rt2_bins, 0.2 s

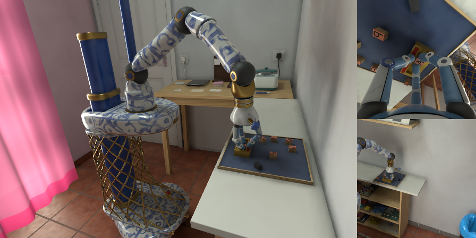R 580 -132 46, 5 8 -100, -100 1 -5, 14, tips 0 -13 146, 14 6 146, -15 7 146. Base. Camera 667 -813 418, -42 83 -37, 91 42 -8

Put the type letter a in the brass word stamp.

0 128 128 128 128 128 128 237 128 127 128 129 128 128 127 129 128 128 128 128
